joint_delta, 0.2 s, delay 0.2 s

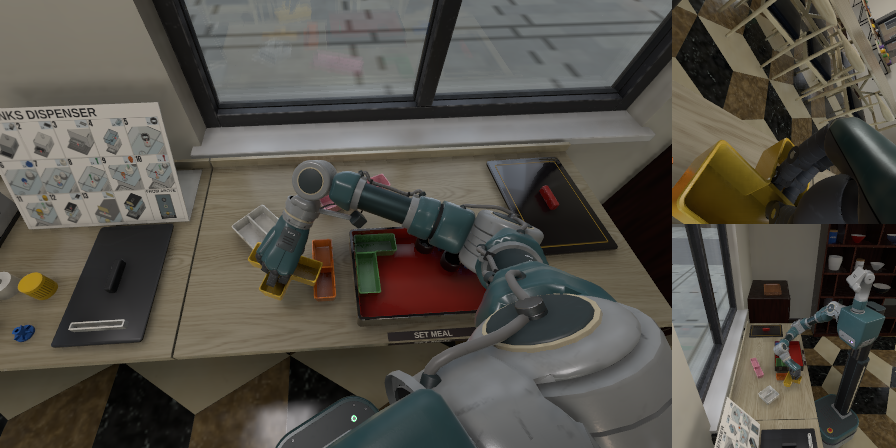R joints 30 42 -44 101 93 -81 -101, 415 -71 103, 18 28 -94, -69 72 7, 0, tips 15 38 124, 23 53 125, 6 53 125, -10 42 56, -22 42 51. Torso joints 752. Base. Head -29 56. Camera 115 -39 701, 49 -27 -83, -49 -87 0

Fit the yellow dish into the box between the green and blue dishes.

R407585559582475626622500t501516494i498492497m499492496r500501500l500500500 B500500500
